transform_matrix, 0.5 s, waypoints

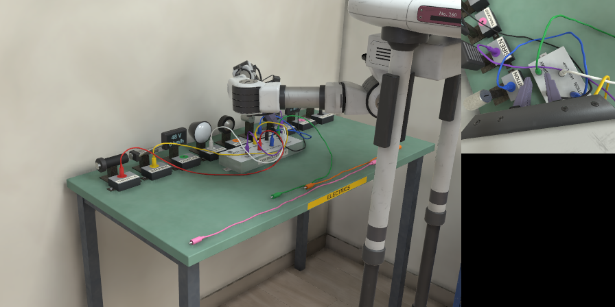R 757 -125 107, -13 -52 -84, -97 25 0, 26. Base. Camera -553 1283 732, 68 -63 -37, -67 -74 1
matrix: -0.215 -0.968 -0.132 0.757 -0.817 0.252 -0.519 -0.125 0.535 -0.004 -0.845 0.107; gripper: 0.026
base: 0.000 0.000 0.000

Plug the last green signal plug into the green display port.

matrix: -0.247 -0.968 -0.036 0.748 -0.959 0.250 -0.136 -0.090 0.141 0.001 -0.990 0.187
